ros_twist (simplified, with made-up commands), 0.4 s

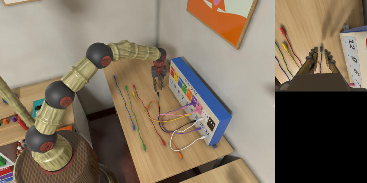R 757 168 69, 1 2 -100, 90 -43 0, 24. Camera 242 -584 989, 29 62 -72, 88 -48 -6

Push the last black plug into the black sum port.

twist: {linear: {x: -0.017, y: -0.039, z: -0.098}, angular: {x: 0.00, y: -0.02, z: 0.02}}
gripper: {position: 0.024}
